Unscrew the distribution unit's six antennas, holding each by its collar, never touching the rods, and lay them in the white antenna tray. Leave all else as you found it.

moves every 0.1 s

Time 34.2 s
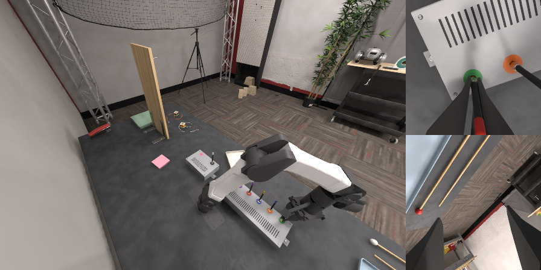C540 R651625243556569545481458588075 L575651306473596500472492596008

L513502489503423492500
L511502492502439493500
L508500496502461494500
L506499498501480495516
L505498499500492496500
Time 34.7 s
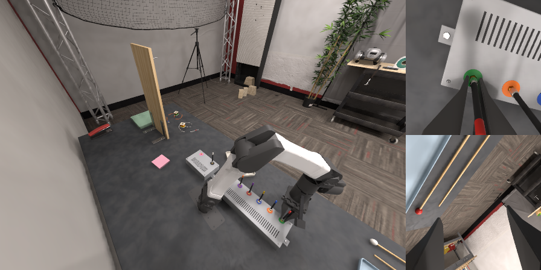C540 R651625243556569545481458588075 L576652305479597490425490566022

hold
hold
L500497499499502498500
L495498502500519502500
L489498505499540507500
L490496509498562509500
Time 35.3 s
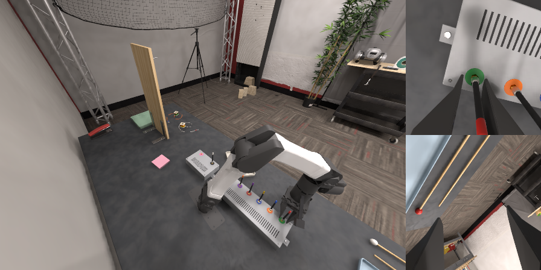C540 R651625243556569545481458588075 L576651306478597491430491571024

L494496510496577509500
L498497511495585509500
L501495513495588508500
L505492513496588504500
L509490511497589501500
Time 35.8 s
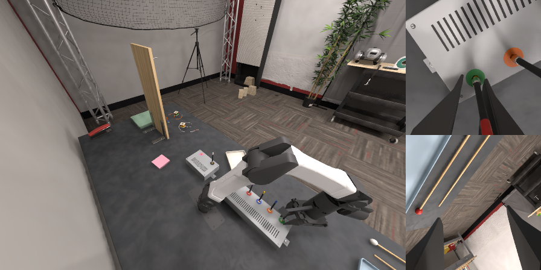C540 R651625243556569545481458588075 L576650306474596509509493599024

L511491510498589501500
L514493507498589502500
L515495506499589502500
L517496504499589502500
L518497502499589502500
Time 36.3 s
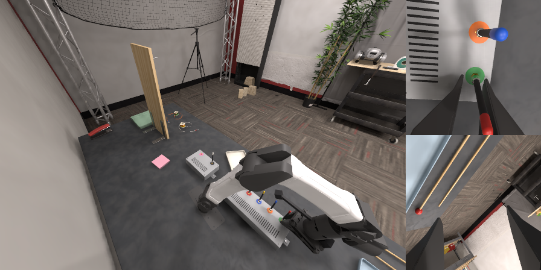C540 R651625243556569545481458588075 L576650306486596525587499550024

L518498500499589502500
L519499497499591502500
L517500495499589502500
L513501495497577502500
L509502496496559502500
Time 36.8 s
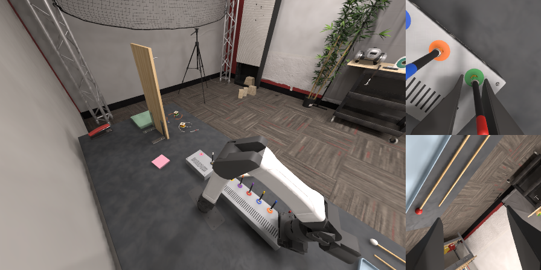C540 R651625243556569545481458588075 L577652307503597526594505467024

L505501498497537501500
L501501499498518501476
L500501500498507500500
hold
hold
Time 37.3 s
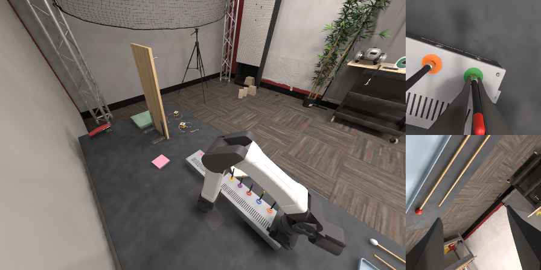C540 R651625243556569545481458588075 L577652308509597522576507436008

L500500500
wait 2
L497499502502482498500
L493498504505462497500
L488497505506439497500
L484498505506421499500
L482498504506413498500
